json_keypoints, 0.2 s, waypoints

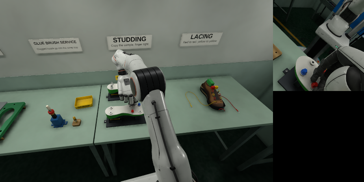R 596 43 143, 0 0 -100, -99 -11 0, 3, tips 17 54 175, 35 83 178, 8 74 175, -14 61 79, -31 59 72. Base. Camera 24 139 761, 73 -17 -67, -22 -97 0
{"arm": {"points": [596.7, 42.4, 263.2, 608.0, 43.9, 143.2, 584.8, 41.4, 143.2], "thumb": [16.6, 54.2, 175.4], "index": [35.3, 83.4, 178.1], "middle": [7.7, 74.2, 175.3], "ring": [-14.2, 60.9, 79.2], "little": [-31.1, 59.2, 72.1]}, "base": [0.0, 0.0, 0.000]}

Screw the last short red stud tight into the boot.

{"arm": {"points": [596.8, 41.4, 263.5, 617.9, 43.7, 143.4, 575.4, 39.2, 143.5], "thumb": [19.6, 45.2, 176.4], "index": [34.3, 91.4, 178.1], "middle": [8.7, 90.2, 177.3], "ring": [-14.2, 58.9, 84.2], "little": [-31.1, 57.2, 77.1]}, "base": [-0.1, -0.2, 0.000]}
